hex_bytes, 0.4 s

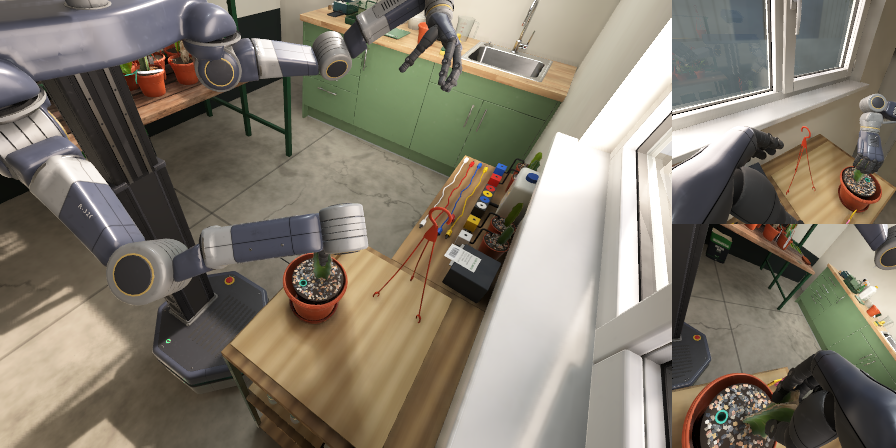R 15 545 421, 4 100 2, -15 -2 99, 16, tips 16 23 125, 22 56 126, 3 53 125, -12 48 122, -27 49 110. L 223 273 736, -45 78 -45, -61 10 79, 96, tips 15 12 123, 21 -106 124, 4 -106 125, -13 -107 122, -28 -104 102. Base. Camera 769, 6 73 68, 100 -9 0

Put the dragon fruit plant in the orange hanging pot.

8058058798128037FEFBD800800800800800800800800800800800800800800800800800800800800800000800800800800800800800800800800800800800800800800800800
